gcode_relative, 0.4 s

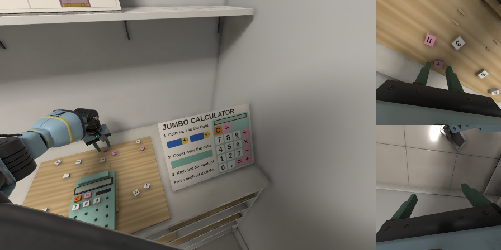R 40 -338 445, 1 0 -100, 62 79 0, 110. L 527 554 840, 6 5 -100, -77 64 -1, 38. Base. Head 12 41. Camera 112 17 1439, 74 16 -66, 21 -98 0

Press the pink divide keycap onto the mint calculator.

T2 G91 G1 X-1.2 Y-1.4 Z-12.6
